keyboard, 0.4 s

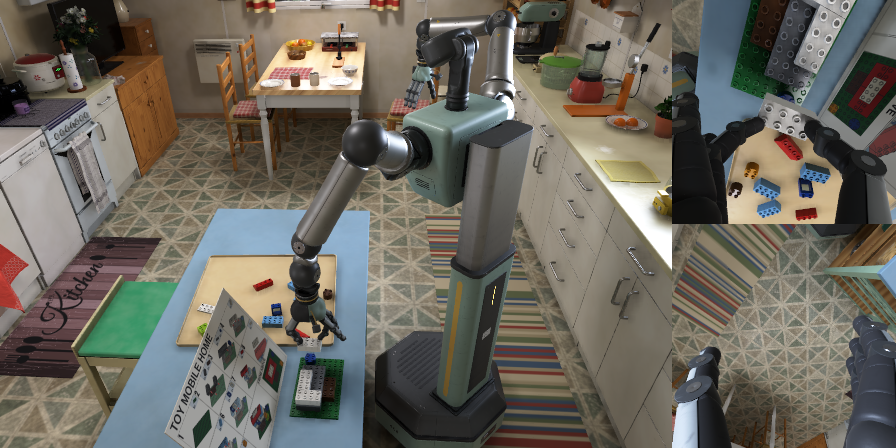R 345 716 1994, 0 100 0, -76 0 -65, 126, tips 0 -75 145, 23 74 147, 0 74 147, -23 74 147. L -100 990 919, 0 100 0, -97 0 -23, 39, tips 0 30 145, 23 -86 142, 0 -27 146, -23 -78 145. Base. Camera 1112, -2 56 83, 100 3 0

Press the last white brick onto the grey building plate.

L> d8 f17 s29 x15
